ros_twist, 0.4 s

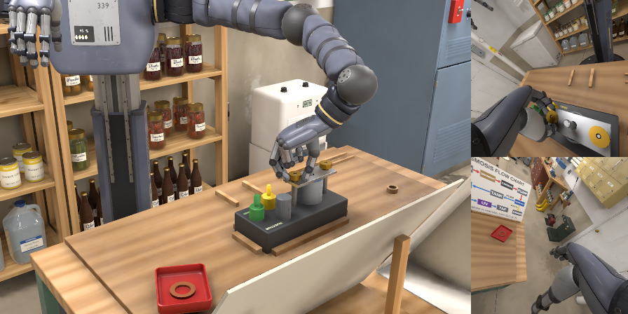R 508 -5 1224, 0 0 -100, 100 0 0, 96, tips 15 -12 123, 21 106 124, 4 106 125, -13 107 122, -28 104 102. L 519 457 976, -1 0 -100, 16 99 0, 24, tips 9 -27 125, 24 -68 125, 6 -64 125, -10 -43 56, -22 -42 51. Base. Camera 1511 293 1445, -92 4 -40, 4 100 0

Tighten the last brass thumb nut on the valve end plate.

right_twist: {linear: {x: 0.000, y: 0.000, z: 0.000}, angular: {x: 0.00, y: 0.00, z: 0.00}}
right_gripper: {position: 0.096}
right_thumb: {thumb_x: 0.000, thumb_y: 0.000, thumb_z: 0.000}
right_index: {index_x: 0.000, index_y: 0.000, index_z: 0.000}
right_middle: {middle_x: 0.000, middle_y: 0.000, middle_z: 0.000}
right_ring: {ring_x: 0.000, ring_y: 0.000, ring_z: 0.000}
right_little: {little_x: 0.000, little_y: 0.000, little_z: 0.000}
left_twist: {linear: {x: 0.001, y: 0.001, z: 0.002}, angular: {x: 0.02, y: -0.02, z: 1.91}}
left_gripper: {position: 0.026}
left_thumb: {thumb_x: 0.003, thumb_y: 0.003, thumb_z: 0.000}
left_index: {index_x: 0.000, index_y: 0.004, index_z: 0.000}
left_middle: {middle_x: 0.000, middle_y: -0.002, middle_z: 0.000}
left_ring: {ring_x: 0.000, ring_y: 0.003, ring_z: 0.005}
left_little: {little_x: -0.001, little_y: 0.003, little_z: 0.003}
cmd_vel: {linear: {x: 0.000, y: 0.000}, angular: {z: 0.000}}
